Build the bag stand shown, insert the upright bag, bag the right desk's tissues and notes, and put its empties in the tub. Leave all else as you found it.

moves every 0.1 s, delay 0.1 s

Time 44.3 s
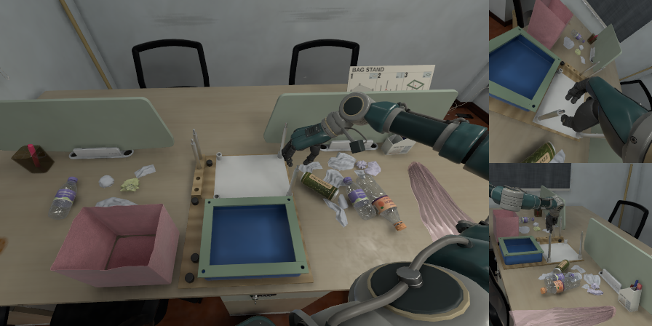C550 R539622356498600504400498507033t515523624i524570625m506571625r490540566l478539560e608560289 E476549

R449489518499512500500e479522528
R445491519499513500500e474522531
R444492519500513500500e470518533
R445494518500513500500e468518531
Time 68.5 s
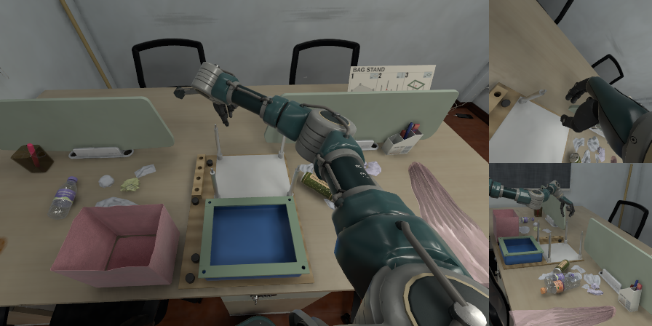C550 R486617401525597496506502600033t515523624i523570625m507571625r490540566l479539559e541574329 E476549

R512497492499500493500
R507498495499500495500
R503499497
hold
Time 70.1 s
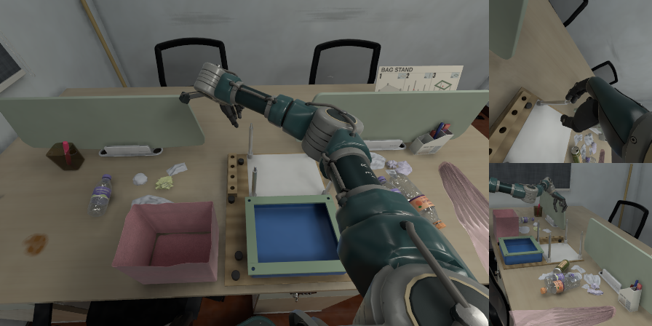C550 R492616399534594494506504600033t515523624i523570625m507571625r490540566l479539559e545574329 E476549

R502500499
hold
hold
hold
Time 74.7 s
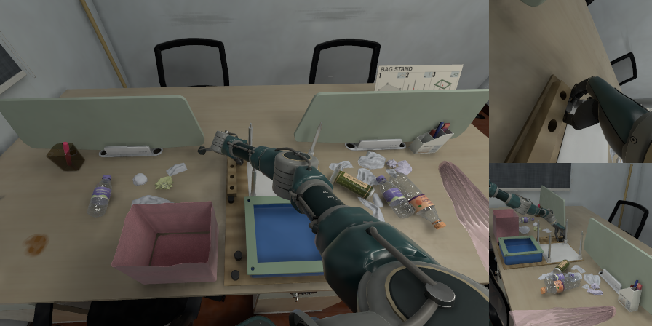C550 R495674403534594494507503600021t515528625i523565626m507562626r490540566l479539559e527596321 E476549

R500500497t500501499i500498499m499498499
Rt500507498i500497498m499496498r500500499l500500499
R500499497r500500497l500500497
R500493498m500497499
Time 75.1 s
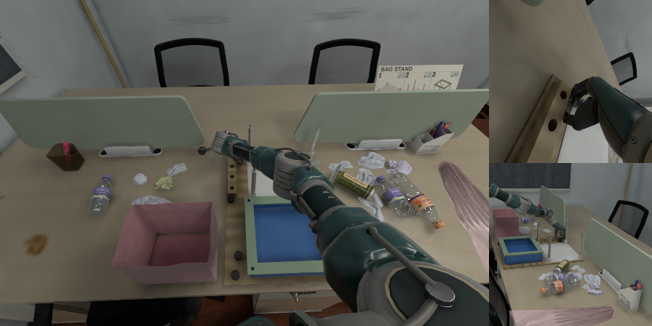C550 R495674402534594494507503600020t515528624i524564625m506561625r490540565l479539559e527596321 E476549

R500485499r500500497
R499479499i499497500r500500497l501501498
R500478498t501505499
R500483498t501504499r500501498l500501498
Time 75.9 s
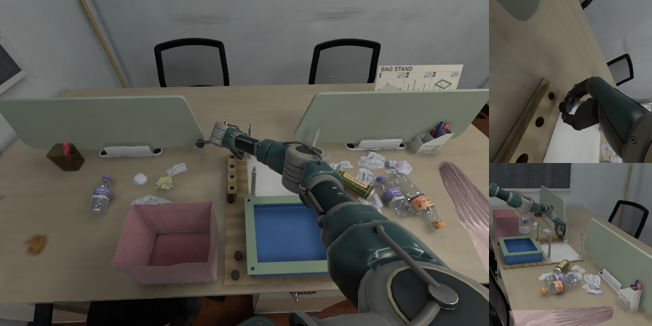C550 R495665402534594494507504600019t516528624i524564626m506561625r490541560l479540554e533593323 E476549

hold
R498490495501499500500
R496481491501498500500e512492504
R494471482500494500500
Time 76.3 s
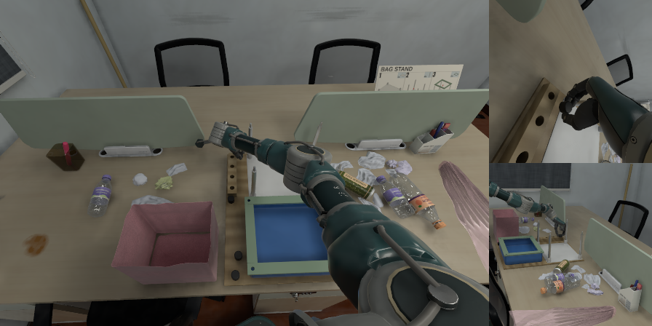C550 R494663401534594495506503600019t516528624i524564625m506561625r490541560l479540554e534593323 E476549

R493467473500490500500
R494466464500486500500
R495468460500482500500t500506499l500500501
R495470458499481500500
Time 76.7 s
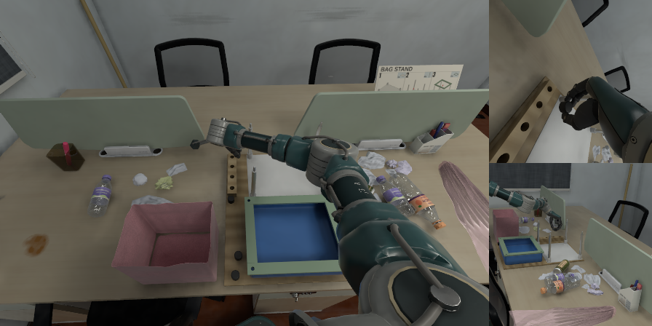C550 R492650391535594501491502600019t516528624i524564625m506561625r490541560l479540554e546589324 E476549

R495471457499480500500i499497499l501500500e535487496
R495474458499480499500t501506499e530487496
R496478458499480499500r500501499e528488495
R496484459499481500500
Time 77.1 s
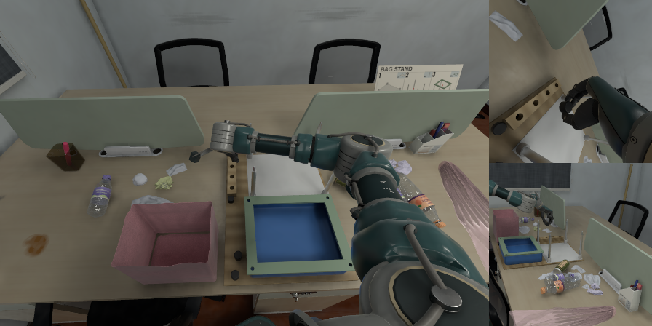C550 R490639375533594510464503593019t515529624i524564625m506561625r490541560l479540554e561585322 E476549

R497490459500481500500
R497499459499481500500
R497507460499480500500
R498518461500480500500
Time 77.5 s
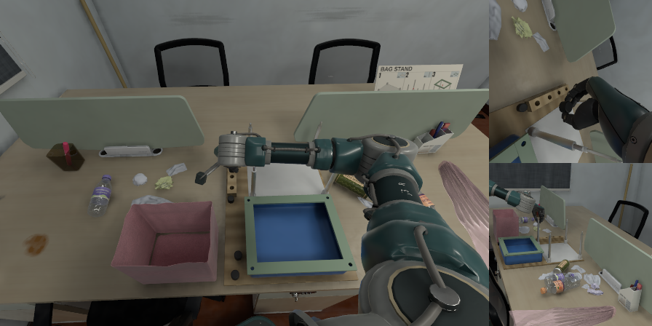C550 R488636359529594518440503580019t516529624i523565625m506561625r490542559l479540554e570582319 E476549

R498527461500480500500t500505499
R499536461500481500500t500504499r499499501
R499541463500481500500e512509488
R499545467500483500500
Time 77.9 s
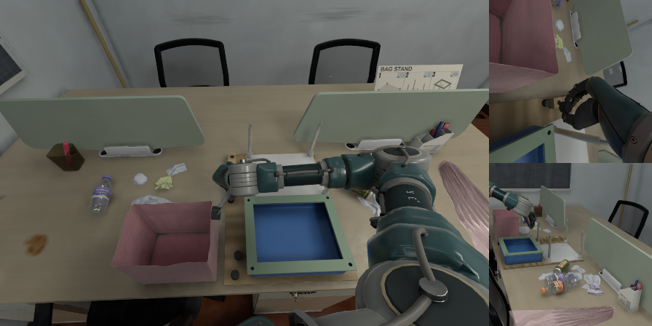C550 R488648344523594526421503561019t515529624i523564625m506561625r490541560l479540554e577585315 E476549

R499544473500486500500
R500541483499492500500
R500536492
R499527498500499500500
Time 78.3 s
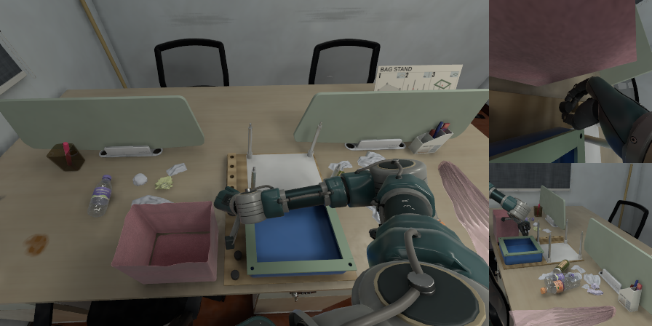C550 R487666336519594529412503547019t515528624i523564625m506561625r490541560l479540554e578591311 E476549

R499520499
R500513500
R500510499t501504499i500498500m500499500
R499505499t500501500i500499500
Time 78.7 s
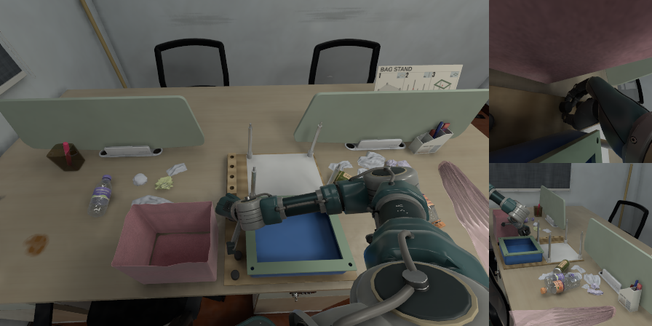C550 R487674335519594529411504546019t515528624i523564625m506561625r490541560l479540554e577595309 E476549

R499502499t500499500i500501500m500501500
Rt500499500i500502500m500501500
Rt500498500i500503500m500502500
Rt500498500i500504500m500503500
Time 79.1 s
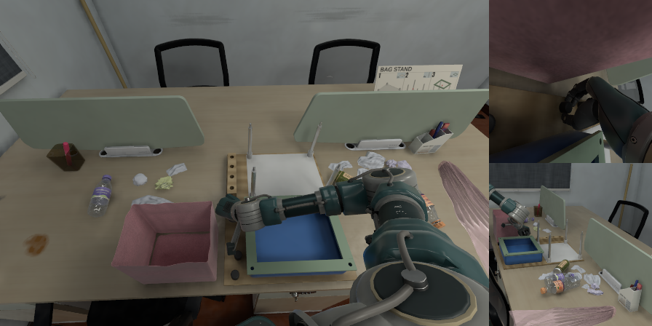C550 R487675336519594529411503546022t515527624i523564625m506562626r490541560l479540554e576596309 E476549

Rt500495500i500508500m500508500r500500501l500500501
Rt500495500i500510501m500509500r500500502l500499502
Rt500497500i501510501r500499504l500498503
Ri501508501r500499504
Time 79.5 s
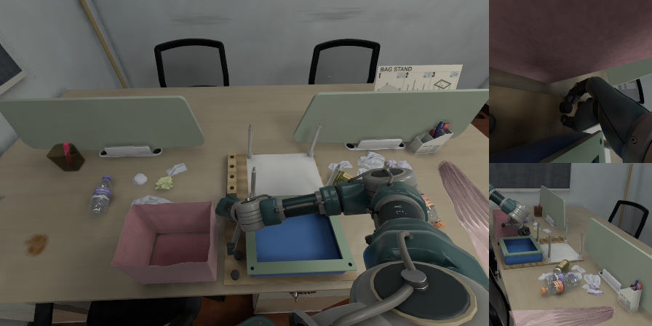C550 R487675336519594529411503546033t515522625i523570625m506571626r490541561l478540556e577596309 E476549

Ri501507501l500500502
R499500499i501506500r500500502l501500502
Ri501506500
Ri501502500r500500501l501500501
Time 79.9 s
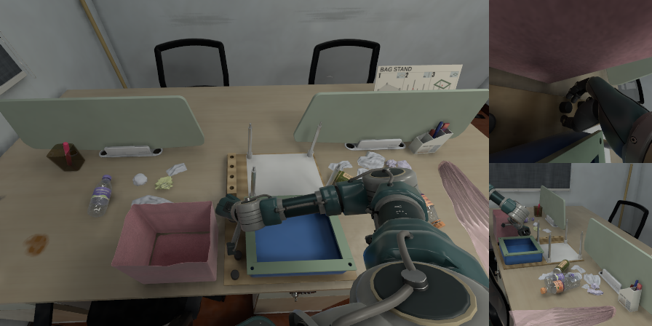C550 R487675336519594529411503546038t515522625i524576625m506572626r490540565l479539559e577596309 E476549

Ri500496500
Ri500495500
R500494499i499496500
R500486499e503491504
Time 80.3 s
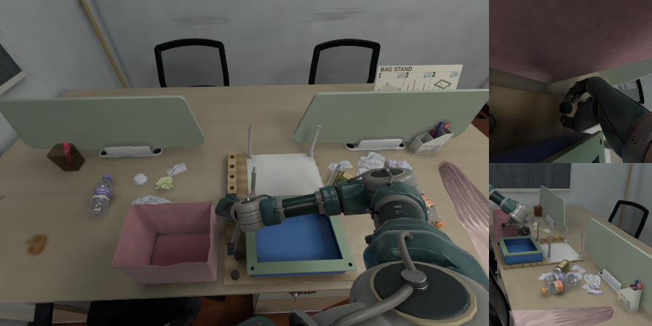C550 R487675335519594529411503546036t515522625i524573625m506572626r490540566l479539559e577596309 E476549

R499472499e506485506
R499460500e508480506
R499453504499498500500t500494500i500505500m500505500e510476506
R498453510497496501500i500506500m500506500e510472507
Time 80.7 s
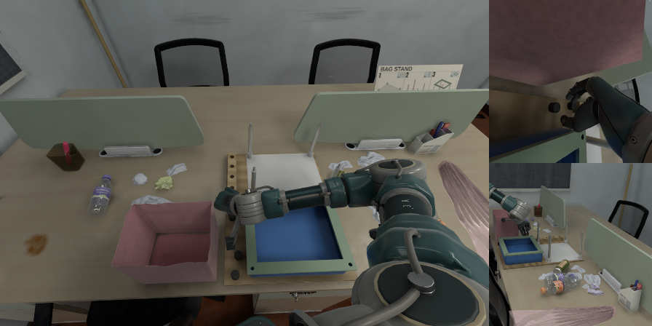C550 R487662336519594529411503546036t515521625i523572625m506572626r490540566l479539559e578591311 E476549

R498460514495494501500e507471508
R500468515494492500500e508472506
R509476509493491500500
R523481500493489501500
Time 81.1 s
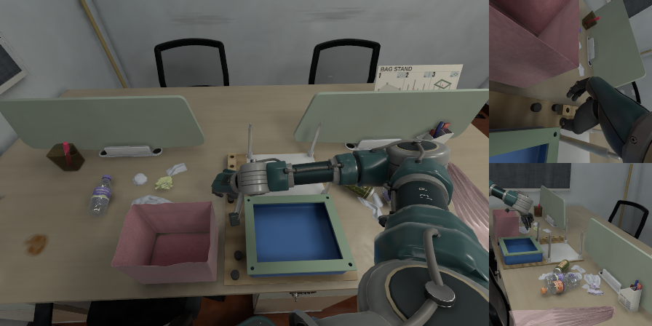C550 R487647341515596524407505537047t515516624i523578625m506578626r490540566l479539559e582580314 E476549

R537487489492489502500
R546492480492489502500
R550497474492489501500
R551501472493489501500
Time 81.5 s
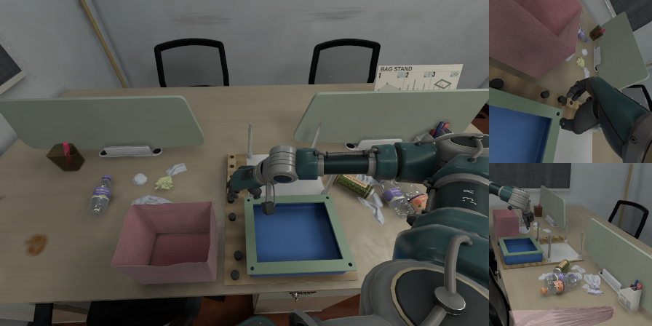C550 R502643336510598516403506522047t515516624i523578625m506578626r490540566l479539559e594570306 E476549

R551503471493490501500
R551504471493491501500
R549504472493491501500
R546505473493492500500
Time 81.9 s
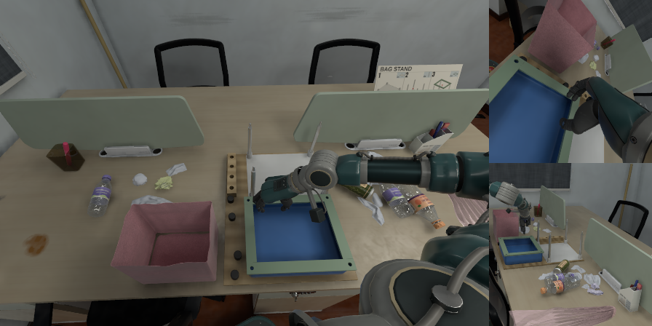C550 R525644324506600507400505506047t515516624i523578625m506578626r490540566l479539559e610558286 E476549

R538507477494493500500
R529512482495494500500
R518514488497496500500
R509513494
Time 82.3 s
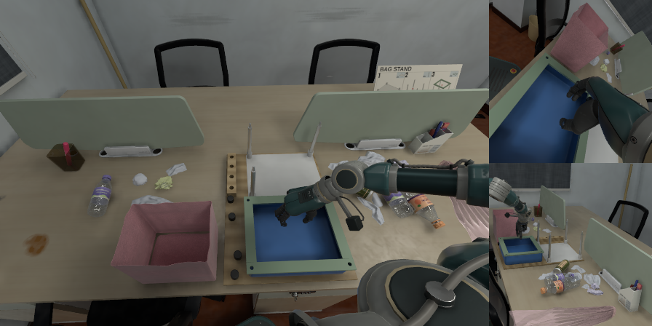C550 R537647317505600501400505498047t515516624i523578625m506578626r490540566l479539559e613554279 E476549

R502509498
hold
R499501499
hold
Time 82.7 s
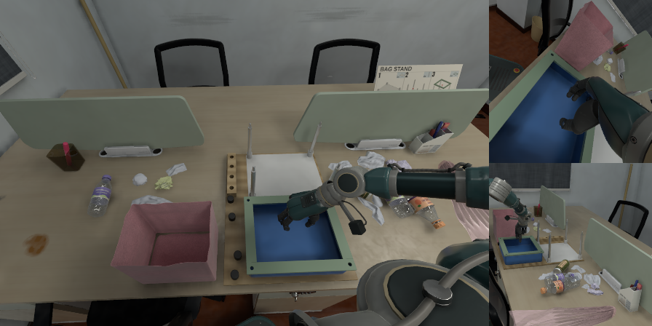C550 R538650316505600500400505497047t515516624i523578625m506578626r490540566l479539559e613554279 E476549

hold
B499497500
B496490500
B492480500
B487469500
B484462499
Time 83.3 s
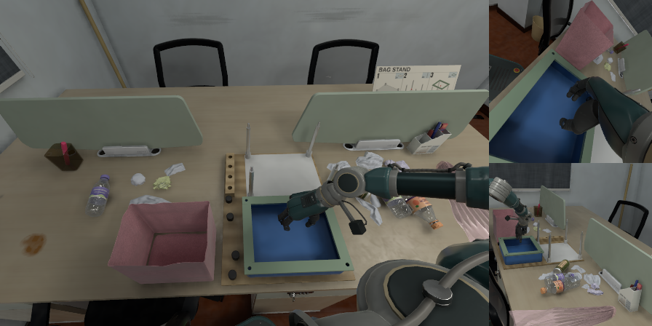C550 R539650316505600500400505497047t515516624i523578625m506578626r490540566l479539559e614554279 E476549

B482457499
B483457499
B484460500
B487467500
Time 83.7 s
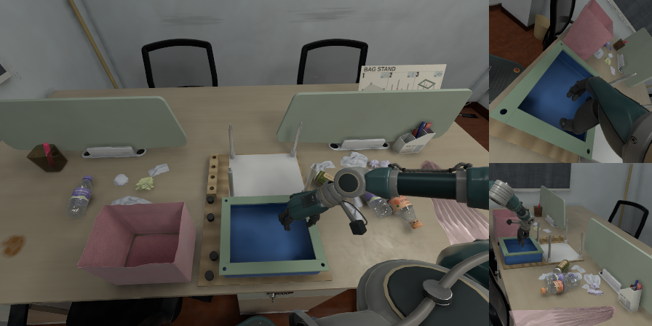C550 R539651316505600500400505497047t515516624i523578625m506578626r490540566l479539559e613554279 E476549

B490476500
B494487500
hold
hold
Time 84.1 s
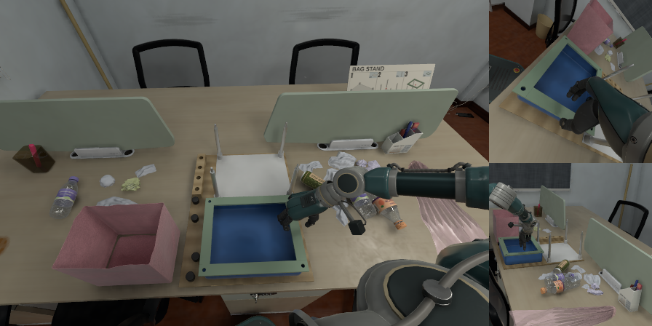C550 R538650316505600500400505497047t515516624i523578625m506578626r490540566l479539559e612554279 E476549

R498500499
hold
hold
hold
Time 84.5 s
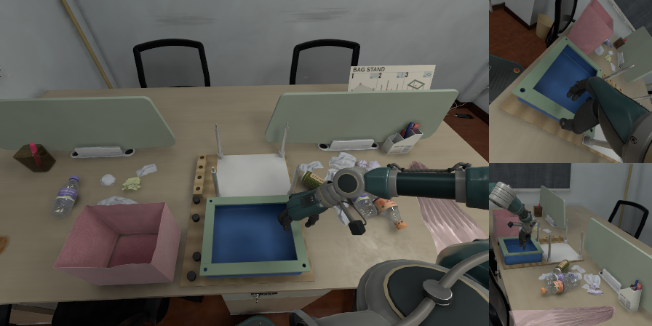C550 R538650316505600500400505497047t515516624i523578625m506578626r490540566l479539559e613554279 E476549

hold
hold
hold
R500507500
R501514501
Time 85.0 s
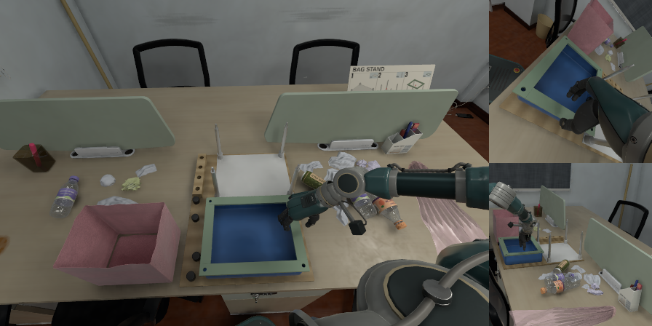C550 R538650316505600500400505497047t515516624i523578625m506578626r490540566l479539559e613554279 E476549

R501518502500499500500
R500516501
R500514500
R500512499
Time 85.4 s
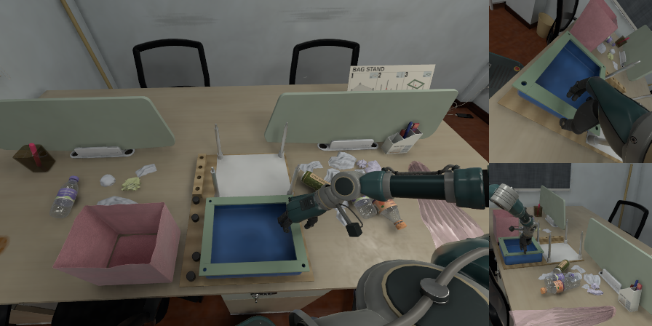C550 R539657317505600500400505496047t515516624i523578625m506578626r490540566l479539559e611557282 E476549

R499507499
hold
hold
Rt500505500i500497500m500497500
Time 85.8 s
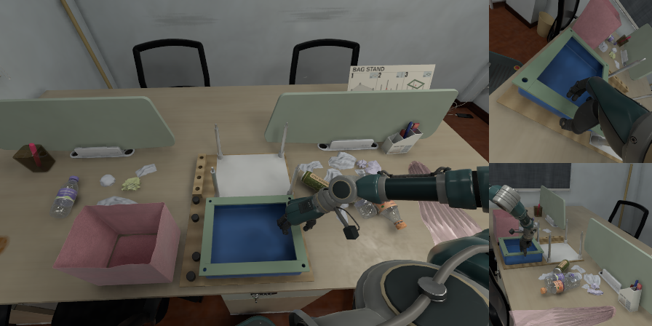C550 R539660317505600500400505496047t515516624i523578625m506578626r490540566l479539559e611558284 E476549

Rt500510500i500492500m500491500
Rt500513500i500488500m500487500
Rt500512500i500488500m500487500
Rt500503499i500498500m500498499
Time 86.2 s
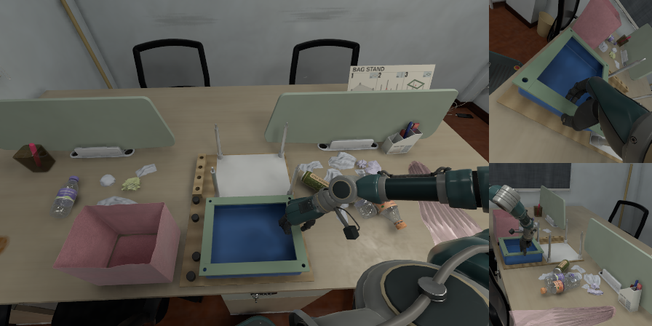C550 R539660317505600500400505496027t515526625i524568626m506568626r490540566l479539559e611558284 E476549

Rt502516495i499494498m500493496r500500498l500501499
Rt503531487i498488495m500487493r500500497l500500497
Rt504537483i498482494m499482492l501500497
Rr500500497l501501497
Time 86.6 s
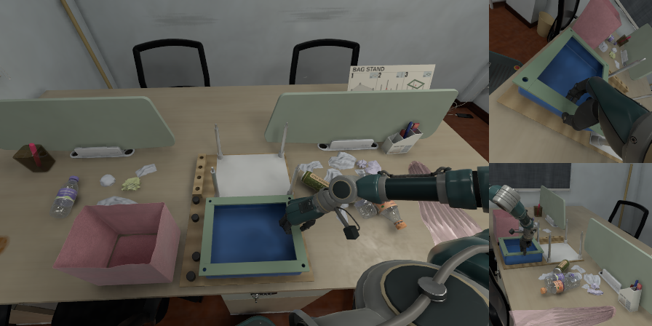C550 R539660317505600500400505496024t515529624i523568625m506568625r490540563l479539557e611558284 E476549

Rt504536484i498480494m499480492r500500497l501501497
hold
Rr500500497l500500498
hold
Rt504537483r500501497l500500498
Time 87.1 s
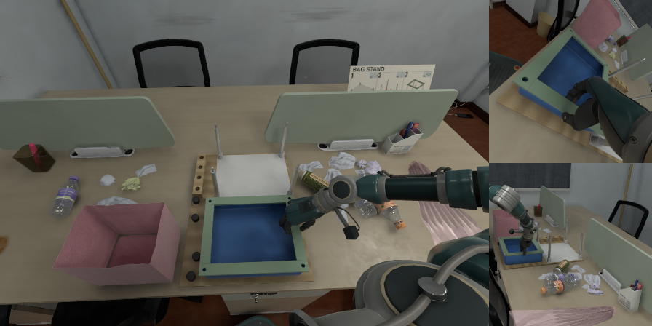C550 R539660317505600500400505496024t515529624i524567625m507567625r490540560l479540554e611558284 E476549

R500496498500500500500
R500489498500500502500
R500481499500500503500r500501499l500501499
R499477498500500504500
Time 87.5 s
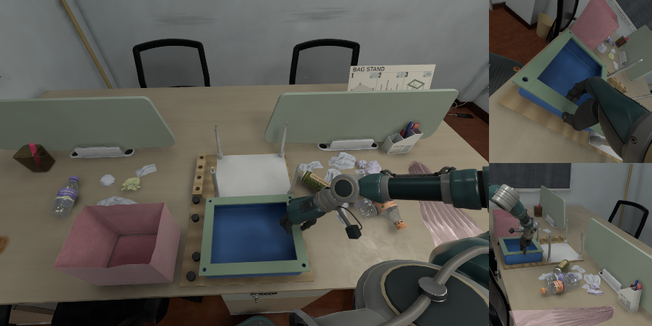C550 R539658317503600500400503497024t515529624i524568625m507568625r490541557l479540552e611557283 E476549

R499471497
R499463495500500502500t505535484i497479492m498479490r500501499l500501499
R499455495
R499451495
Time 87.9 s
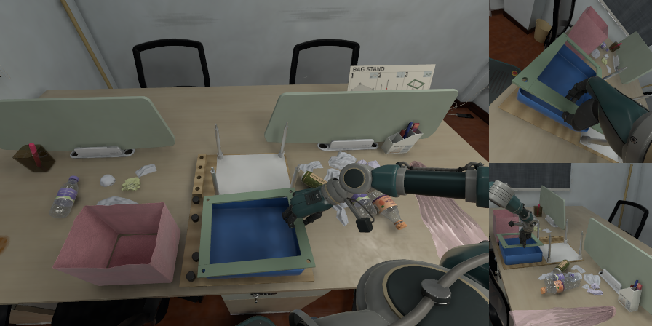C550 R539645316500600500400500497024t514530623i523568626m506569626r490542556l478541551e614552276 E476549

R499451494
R499451494
R499456495e504494478
R499463496e503498482
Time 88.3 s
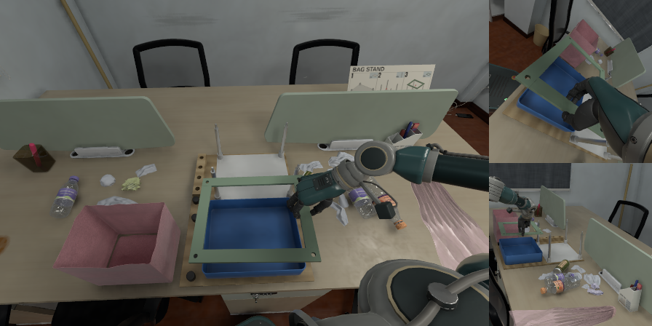C550 R539625314500600501400500497024t516530623i522568626m504568626r490542556l478542551e616546266 E476549

R499472497
R499481498t503534484r499501500
R499490498
R499496499
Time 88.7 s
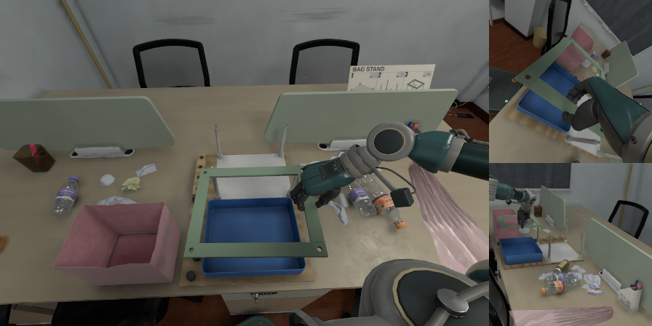C550 R539615313500600500400500497024t515530623i522568625m504568626r490543556l478542551e617545261 E476549

hold
hold
hold
hold
R498500499
